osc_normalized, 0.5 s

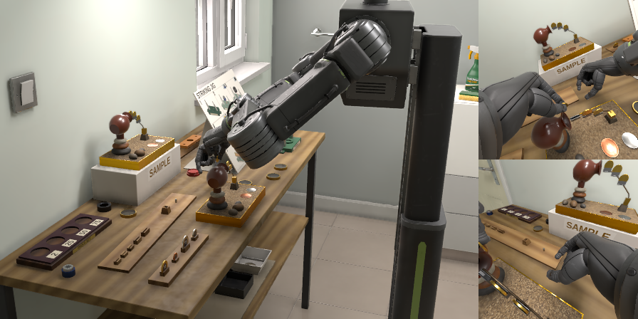R 502 -68 85, -4 60 -80, 100 6 0, 14, tips 13 20 104, 13 58 105, 5 36 62, -8 34 55, -18 33 50. L 451 3 161, 4 -34 -94, -100 3 -5, 0, tips 13 -33 105, 14 -42 105, 6 -38 53, -8 -35 47, -18 -35 43. Base. Camera 53 1550 721, 20 -92 -34, -98 -21 0

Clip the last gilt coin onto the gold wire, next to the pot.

[0.000, 0.000, 0.000, 0.000, 0.000, 0.000, 0.65, 0.000, 0.000, 0.000, 0.000, 0.000, 0.000, 0.000, 0.000, 0.000, 0.000, 0.000, 0.000, 0.000, 0.000, 0.000, -0.049, -0.027, -0.064, 0.000, 0.000, 0.000, 1.00, 0.000, 0.000, 0.000, 0.000, 0.000, 0.000, 0.000, 0.000, 0.000, 0.000, 0.000, 0.000, 0.000, 0.000, 0.000, 0.000, 0.000, 0.000]
